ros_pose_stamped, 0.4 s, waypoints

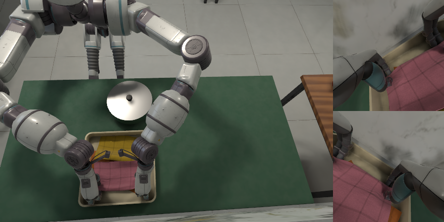R 924 88 824, -3 0 -100, 100 2 -3, 21, tips 22 38 152, 30 79 154, 6 80 154. L 916 292 823, -3 0 -100, -100 -2 3, 8, tips 23 -48 149, 30 -75 152, 6 -78 153. Base. Camera 1017 345 1850, -42 7 -90, 4 100 5
right_pose: {position: {x: 0.9236, y: 0.0879, z: 0.8245}, orientation: {x: -0.701, y: -0.713, z: 0.010, w: 0.013}}
right_gripper: {position: 0.0212}
right_thumb: {thumb_x: 0.0217, thumb_y: 0.0379, thumb_z: 0.1524}
right_index: {index_x: 0.0297, index_y: 0.0786, index_z: 0.1540}
right_middle: {middle_x: 0.0059, middle_y: 0.0804, middle_z: 0.1542}
left_pose: {position: {x: 0.9160, y: 0.2924, z: 0.8227}, orientation: {x: 0.714, y: -0.700, z: -0.012, w: 0.011}}
left_gripper: {position: 0.0081}
left_thumb: {thumb_x: 0.0228, thumb_y: -0.0477, thumb_z: 0.1492}
left_index: {index_x: 0.0295, index_y: -0.0745, index_z: 0.1518}
left_middle: {middle_x: 0.0058, middle_y: -0.0778, middle_z: 0.1526}
base: {forward: 0.0000, left: 0.0000, turn_left: 0.000}

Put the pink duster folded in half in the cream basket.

right_pose: {position: {x: 0.9197, y: 0.0879, z: 0.8231}, orientation: {x: -0.700, y: -0.714, z: 0.011, w: 0.015}}
right_gripper: {position: 0.0000}
right_thumb: {thumb_x: 0.0239, thumb_y: 0.0638, thumb_z: 0.1438}
right_index: {index_x: 0.0297, index_y: 0.0615, index_z: 0.1486}
right_middle: {middle_x: 0.0059, middle_y: 0.0707, middle_z: 0.1508}
left_pose: {position: {x: 0.9133, y: 0.2924, z: 0.8224}, orientation: {x: 0.713, y: -0.701, z: -0.013, w: 0.011}}
left_gripper: {position: 0.0000}
left_thumb: {thumb_x: 0.0244, thumb_y: -0.0645, thumb_z: 0.1439}
left_index: {index_x: 0.0296, index_y: -0.0622, index_z: 0.1486}
left_middle: {middle_x: 0.0058, middle_y: -0.0691, middle_z: 0.1510}
base: {forward: 0.0000, left: -0.0001, turn_left: 0.000}
